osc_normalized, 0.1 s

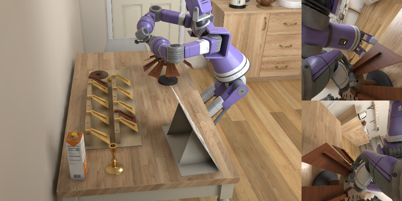R 340 -100 180, -39 32 -86, -70 -71 5, 1, tips 18 34 106, 19 57 108, 7 45 63, -10 43 55. L 300 1 181, -7 -51 -86, 100 -1 -8, 2, tips 17 -35 106, 18 -57 108, 7 -45 63, -10 -43 56. Base. Camera 710 2159 1147, -11 -86 -50, -99 13 1

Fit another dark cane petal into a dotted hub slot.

[0.000, 0.000, 0.000, 0.000, 0.000, 0.000, 1.00, 0.000, 0.000, 0.000, 0.000, 0.000, 0.000, 0.000, 0.000, 0.000, 0.000, 0.000, 0.000, 0.000, 0.000, 0.000, 0.000, 0.000, 0.000, 1.00, 0.000, 0.000, 0.000, 0.000, 0.000, 0.000, 0.000, 0.000, 0.000, 0.000, 0.000, 0.000, 0.000, 0.000, 0.000]
